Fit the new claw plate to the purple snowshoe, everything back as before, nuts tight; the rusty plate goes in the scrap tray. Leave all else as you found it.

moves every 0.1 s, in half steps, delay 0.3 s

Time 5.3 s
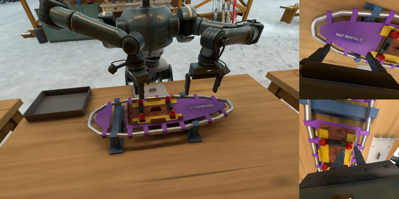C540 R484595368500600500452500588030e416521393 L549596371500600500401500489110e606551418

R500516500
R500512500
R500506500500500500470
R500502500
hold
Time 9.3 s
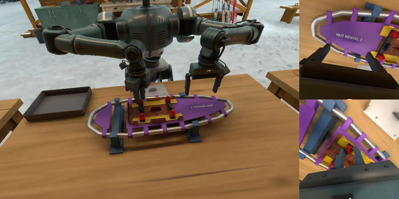C540 R484602369500600500554500584031e412541388 L549596371500600500401500489110e606551419

R500500500502614501500
R500500500503614499500
R500500500500616500500
R500500500500614500500e501484503
R500500500500616500500
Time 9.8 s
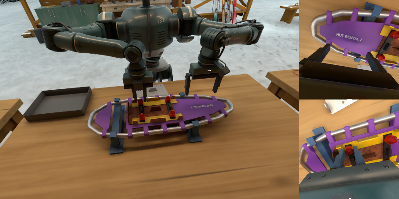C540 R484602369500600500600500505028e412539388 L549596371500600500401500489110e606551419

R500500500502616501500
R500500500502614501500
R500500500500616500500
R500500500500616500500e503484503
R500500500500614500500
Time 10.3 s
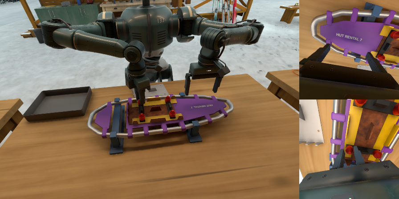C540 R484602369500600500539500408028e413536388 L549596371500600500401500489110e606551419

R500500500502614501500
R500500500502614501500
R500500500500616500500e507480504
R500500500500616500500
R500500500502614501500
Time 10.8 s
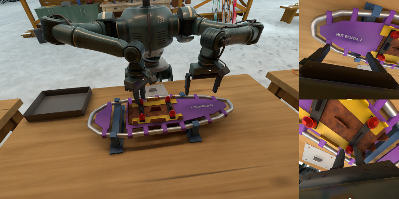C540 R484602369500600501436500423028e413533389 L549596371500600500401500489110e606551419

R500500500502614501500
R500500500499616502500
R500500500499616502500e511476506
R500500500502614501500
R500500500502614501500
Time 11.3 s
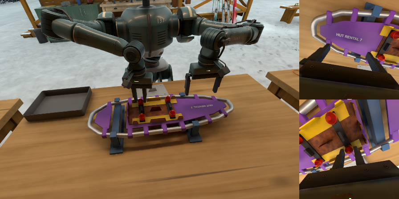C540 R484602369500600500401500512028e415528390 L549596371500600500401500489110e606551419

R500500500500616500500
R500500500500598500472
R500500500500516500500e504492501
R499500502500428500500
R499500502500390500500
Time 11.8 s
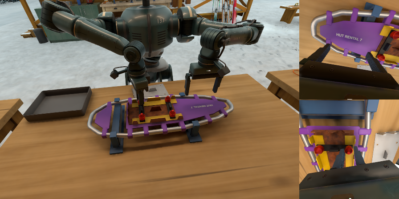C540 R484602369500600500475500597028e417523392 L549596371500600500401500489110e606551418

R499500502500384500500
R499500502500380500500
R499500502500380500500e493518496
R499500502498382499500
R499500502499382497500
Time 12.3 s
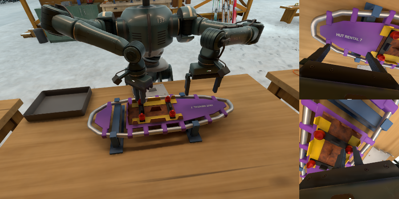C540 R484602368500600500417500556022e416525391 L549596371500600500401500489110e606551418

R499500502501382498500
R499500502500380500500e494512498
R499500502500380500500
R499500502501382498500
R499500502501382498500
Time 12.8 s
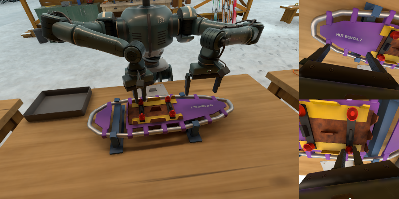C540 R484602368500600500413500450022e414531389 L549596371500600500401500489110e606551419

R499500502500382500500
R499500502500382500500e499512497
R499500502500382500500
R499500502500382500500
R499500502499382497500e498508499
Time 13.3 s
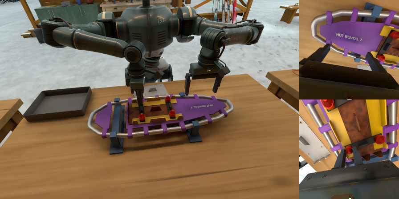C540 R484602368500600500508500400022e413535389 L549596371500600500401500489110e606551419

R499500502499382497500
R499500502500382500500
R499500502500382500500
R501500503500382500500e501508498
R501500503498382499500
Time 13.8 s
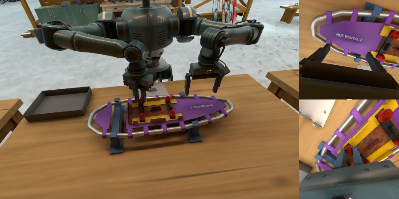C540 R484602368500600500593500464022e412538388 L549596371500600500401500489110e606551419

R501500503499382497500
R501500503501382498500
R501500503500388500500e498506499
R501500503500430500500
hold
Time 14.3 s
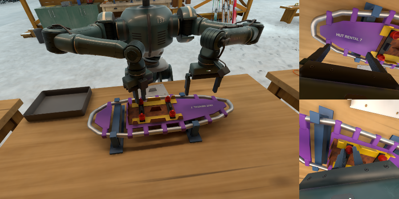C540 R484602368500600499573501568022e412541388 L549596371500600500401500489110e606551418

hold
hold
R501500503500550500510
R501500503502600501506
R501500503502616501500e499490502
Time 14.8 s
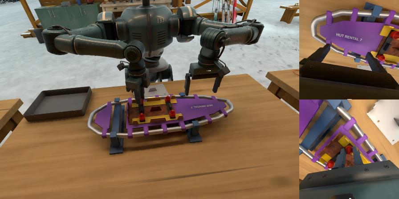C540 R484602368500600500539500592022e412542388 L549596371500600500401500489110e606551419

R498500499500618500500
R498500499500616500500
R500500500500616500500e499488502
R500500500500618500500
R500500500502618501500
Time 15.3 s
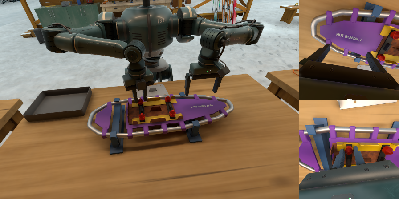C540 R484602369500600500594500534028e412540388 L549596371500600500401500489110e606551419

R500500500502618501500e501488503
R500500500500616500500
R500500500500616500500
R500500500500616500500
R500500500500616500500e506484502
